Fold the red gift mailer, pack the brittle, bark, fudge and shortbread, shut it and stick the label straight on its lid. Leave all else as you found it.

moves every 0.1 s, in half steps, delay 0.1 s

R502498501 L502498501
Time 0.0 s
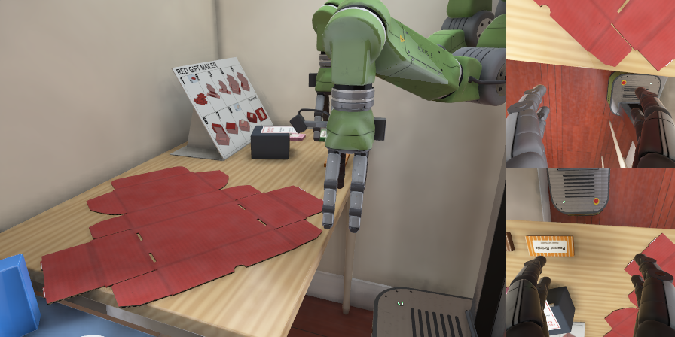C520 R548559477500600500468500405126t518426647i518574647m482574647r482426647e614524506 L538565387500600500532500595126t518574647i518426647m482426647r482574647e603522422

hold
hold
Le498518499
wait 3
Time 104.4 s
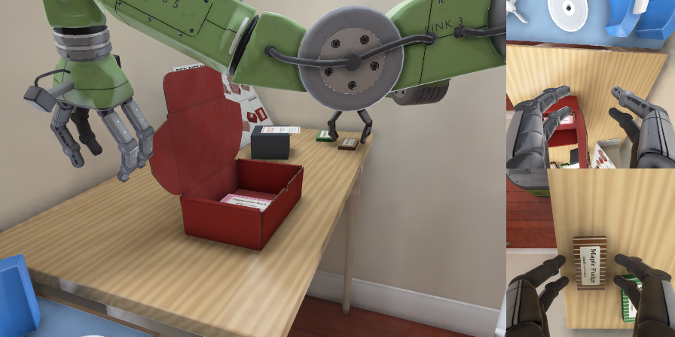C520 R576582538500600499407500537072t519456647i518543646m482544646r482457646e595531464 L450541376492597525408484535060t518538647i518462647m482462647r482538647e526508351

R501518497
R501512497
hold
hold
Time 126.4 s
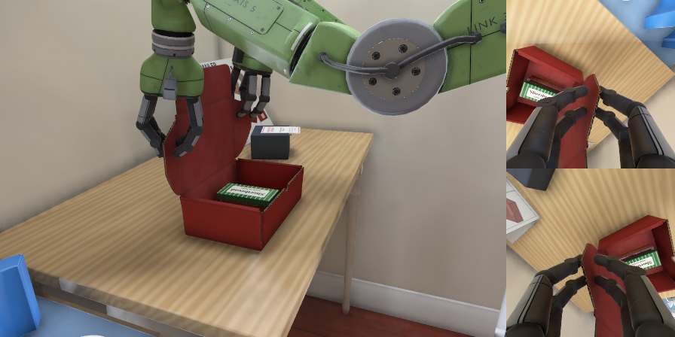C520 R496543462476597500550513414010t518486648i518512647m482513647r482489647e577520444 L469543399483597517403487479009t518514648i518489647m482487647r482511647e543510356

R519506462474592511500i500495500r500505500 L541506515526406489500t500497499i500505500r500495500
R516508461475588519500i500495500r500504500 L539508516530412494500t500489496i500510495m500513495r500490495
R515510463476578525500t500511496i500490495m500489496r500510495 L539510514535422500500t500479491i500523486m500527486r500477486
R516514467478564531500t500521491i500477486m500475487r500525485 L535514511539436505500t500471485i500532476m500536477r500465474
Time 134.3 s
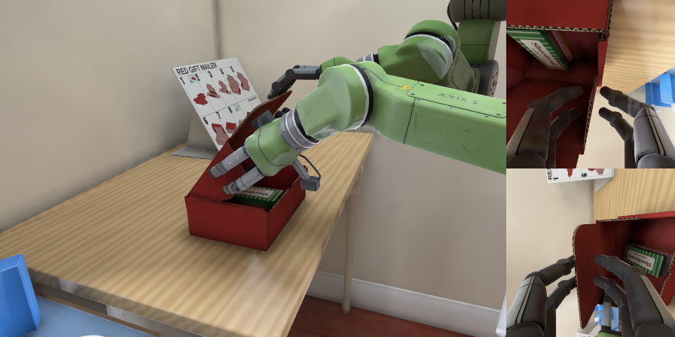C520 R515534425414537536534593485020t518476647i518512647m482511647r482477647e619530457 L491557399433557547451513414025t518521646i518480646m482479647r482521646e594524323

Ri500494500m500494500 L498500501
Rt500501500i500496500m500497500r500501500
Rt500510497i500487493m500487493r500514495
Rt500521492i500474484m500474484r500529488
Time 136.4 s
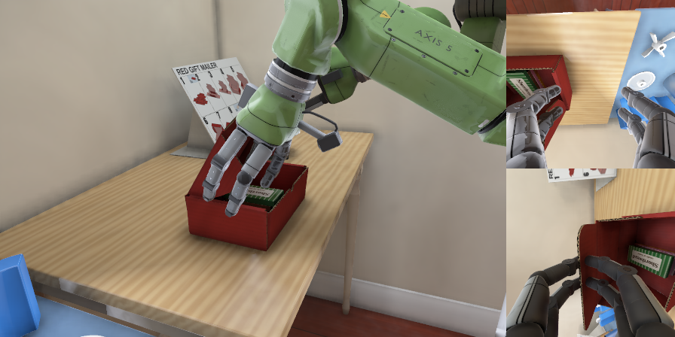C520 R512530426415539536536592485000t518485644i518499643m482499643r482485644e618530454 L494551373463592514453495412089t519553646i518447647m482448647r482553647e583524339

R491490504 L381482527478554468500
R496494502 L387484537479558472500
L402490555482562477500
L429500584487564486500
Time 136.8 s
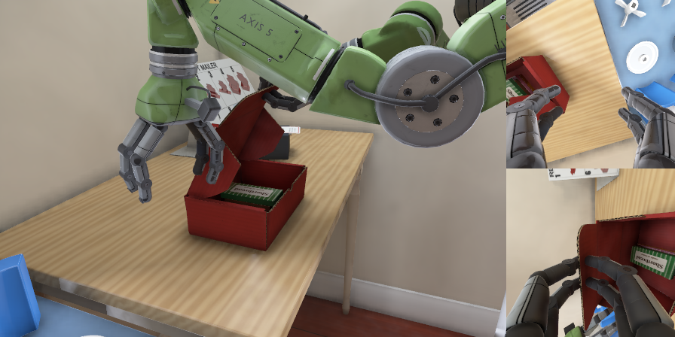C520 R510529427416540535537592485000t518485644i518499643m482499643r482485644e618530452 L472549376488599506425495434089t519553646i518447647m482448647r482553647e543516353

Re501502502 L458514607492566492500e429470558
L482522616497564499500
L492526621501562502500
L497526621503562503500
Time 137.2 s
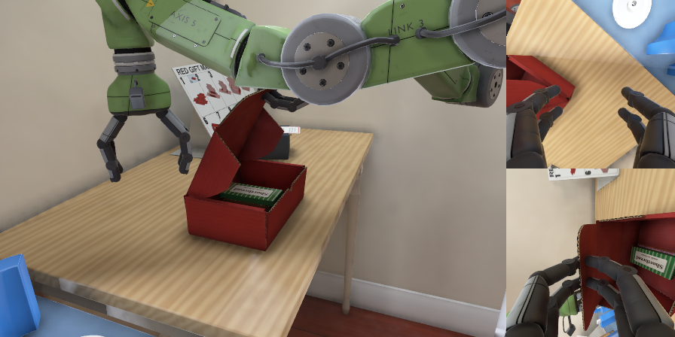C520 R510529427416540535537592485000t518485644i518499643m482499643r482485644e618530452 L458551398501600499401501483089t519553646i518447647m482448647r482553647e525508365

L497528621503560503500
L500532617502556504500
L506534606502546504500
L518540584503528503500
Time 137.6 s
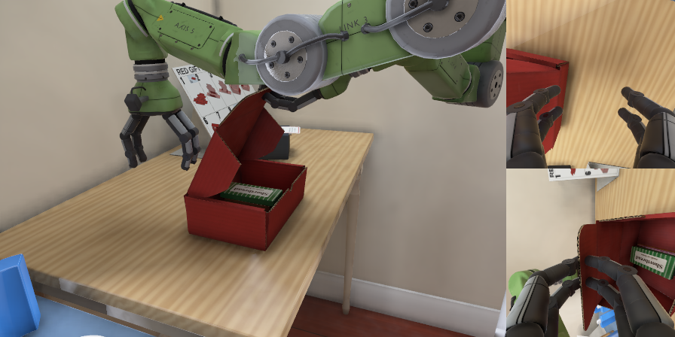C520 R510529427416540536537592485000t518485644i518499643m482499643r482485644e618530452 L457558424501600498404501527089t519553646i518447647m482447647r482553647e518507379

L528546566
R503498497501500502500 L532548556
L531544543
L531530522
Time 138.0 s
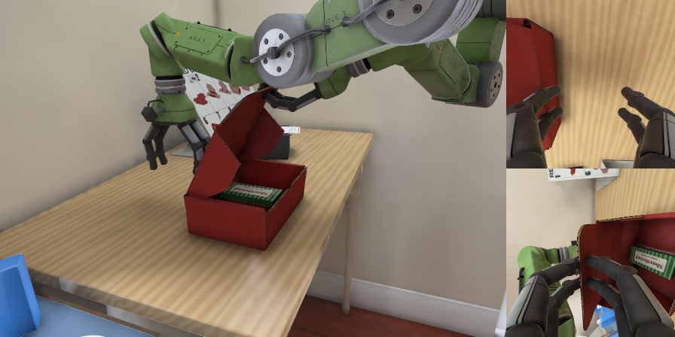C520 R510529427416540535537592484000t518485644i518499643m482499643r482485644e618530452 L462567439501600499408501539089t519553646i518447647m482447647r482553647e518507388

L525516502
L514506496
hold
hold
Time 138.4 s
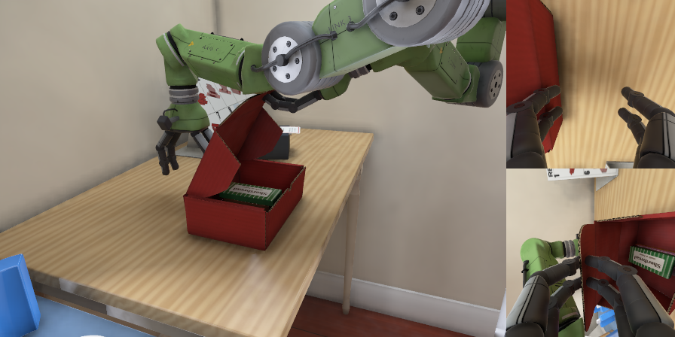C520 R510529427416540535537591484000t518486644i518499643m482499643r482486644e618530452 L466570442499600500408500539089t519553646i518448647m482448647r482553647e521510388

R510510498512502528500 L507504495
R517524495522504552500t500516492i500477484m500475483r500528485 L510504493i500499500
R519532490524500557500t500515493i500479487m500478485r500525487
R513532490525498554500t500513494i500482488m500480487r500523488
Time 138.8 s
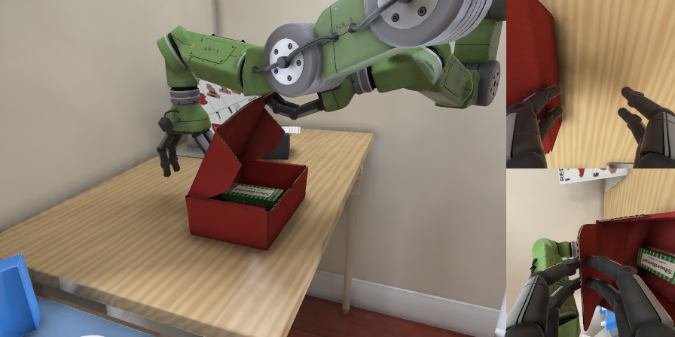C520 R512531427411522539520598491000t518485644i518499643m482499643r482485645e620530458 L467571442500600500408500539089t519553646i518448647m482448647r482553647e522510387

R508532494523498549500t500512495i500483490m500481488r500522489 Li500498500
R505532496518500542500i500484491m500483489r500521490
R502532495514500533500t500511495i500485492m500483490r500521490
R501534497513500525500i500486492m500484490r500520490
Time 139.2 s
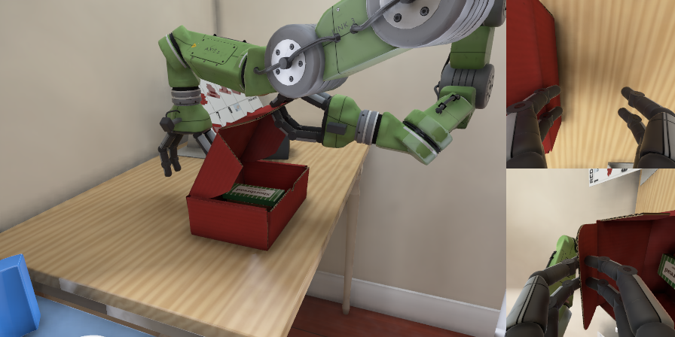C520 R514537426409484539485599506000t518484645i518499643m482499643r482484645e619533459 L467571442500600500408500539089t519553646i518447647m482448647r482553647e522510387

R498536501510500518500i500488493m500485491r500520491
R496540502504500509500m500486492r500519491
R498544501 Li500497499
R500546500500500496500
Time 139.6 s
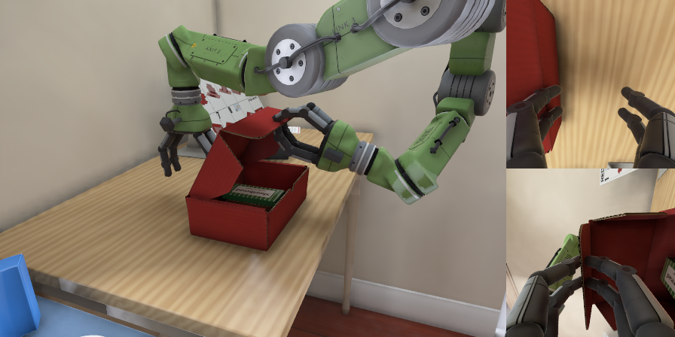C520 R514544426413468537470595512000t518484645i518498643m482498643r482485645e617535455 L467571442500600500408500539089t519553646i518448647m482448647r482553647e522510387

R504548498498500490500t500510497m500485491
R507544497495502487500m500484490r500517493
R506528498
Rt500509496i500485490m500481487
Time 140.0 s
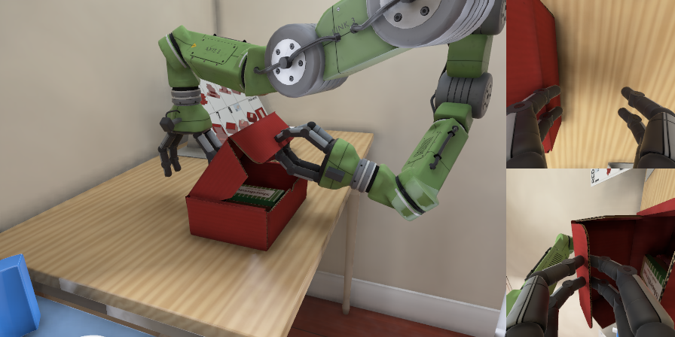C520 R515552425412471537473596511000t518485644i518500644m482500645r482485644e615536454 L467571442500600500408500539089t519553646i518448646m482448647r482553647e522510387

Li500496500
hold
R498508501497500493500t500506498i500488493m500485491r500513496
R502520499495500487500t500502500i500496498m500495498r500505499 Li500496500
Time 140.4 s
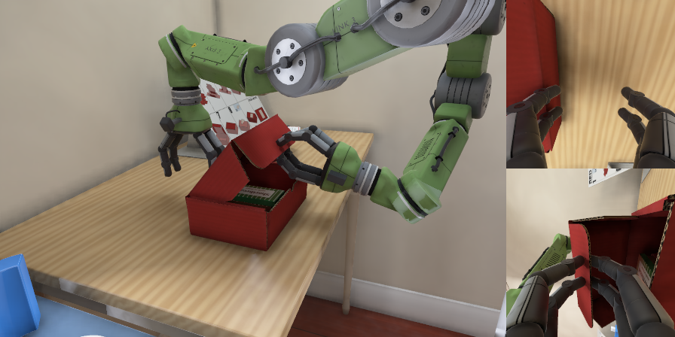C520 R515554425411473537475596511000t518485644i518500644m482501645r482484644e615536454 L467571442500600500408500539089t519553646i518448647m482448647r482553647e522510387

R509526496491502480500t500500501i500501500m500501500r500500501
R518498497481504456500t500499500m500501499r500499500 Li500495499
R526460494471504427500t500498500i500501499m500500498r500499500
R521430493464502411500t500498500i500501499m500501499r500499500
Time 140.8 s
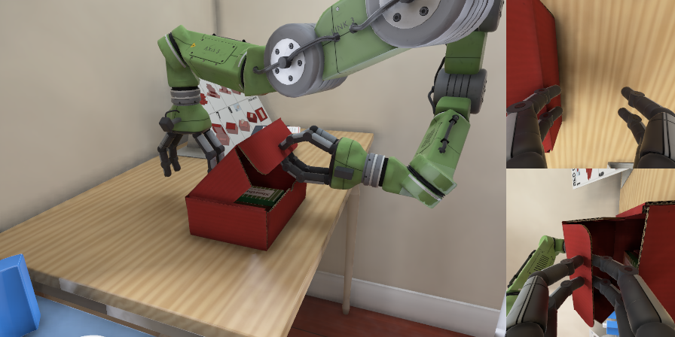C520 R518555424408497540497600501005t518483645i518504646m482504646r482482644e615535458 L467571442500600500408500539089t519553646i518448647m482448647r482553647e522510387

R515414494460500406500t500494500i500507499m500507499r500495500 Li500495499
R517408489463498418500t500485501i500522500m500521500r500486501
R520416485471496436500t500483502i500524501m500524501r500484502
R505426491481498456500t500490501r500489501
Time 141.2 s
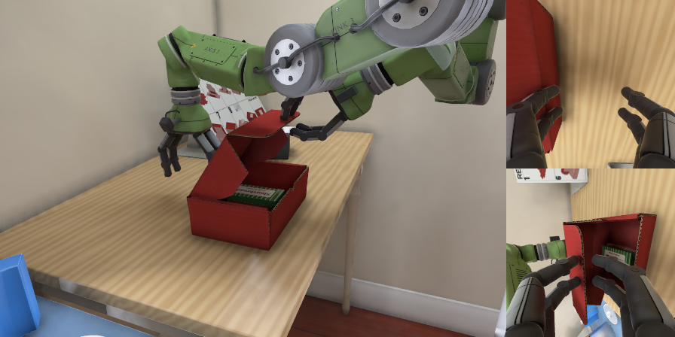C520 R521542423424555534550584478018t518476645i518510645m482510645r482477645e618530457 L467571442500600500408500539090t519553646i518446646m482448647r482553647e522510387

R489438500489498474500t500498501i500509501m500510501r500496501 Li500497500
R490464502495500487500t500503500r500501500
R498488501t500505500r500503500 Li500498500
Rr500504500 Li500499500
